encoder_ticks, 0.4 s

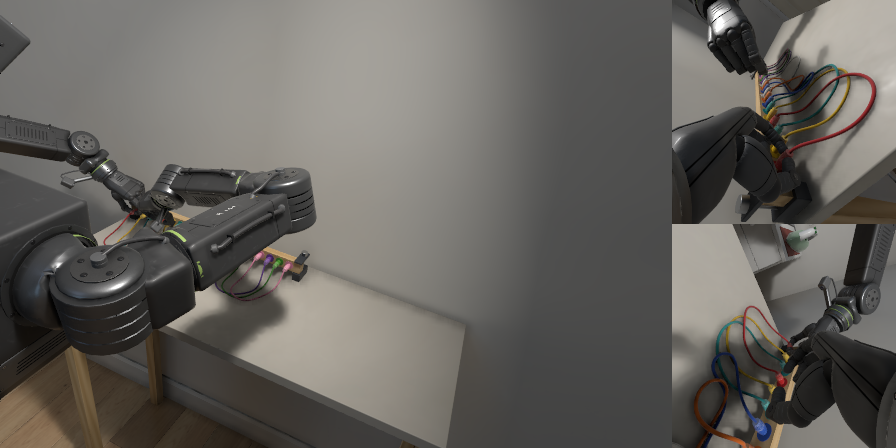R joints 96 18 -108 102 56 -33 7, 508 97 76, 49 3 -87, 0 100 3, 10, tips 14 23 90, 14 56 92, 5 36 62, -8 33 56, -18 33 49. L joints 88 55 -108 83 141 -45 -95, 558 221 31, 26 -15 -95, 1 99 -16, 1, tips 16 -29 90, 16 -46 92, 6 -37 53, -8 -36 47, -19 -35 43. Torso joints 640. Base. Camera -201 -528 647, 84 23 -50, 35 -92 16
3135,2252,816,3211,2691,1670,2127,10,14,23,90,14,56,92,5,36,62,-8,33,56,-18,33,49,3053,2677,817,2995,3654,1540,963,1,16,-29,90,16,-46,92,6,-37,53,-8,-36,47,-19,-35,43,640,0,0,2048

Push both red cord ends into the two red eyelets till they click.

3135,2252,816,3211,2690,1670,2127,11,14,22,90,14,56,92,6,36,62,-8,33,55,-18,33,49,3053,2679,816,2999,3652,1543,967,2,16,-27,90,16,-48,92,6,-38,53,-8,-36,47,-18,-35,44,640,0,0,2048
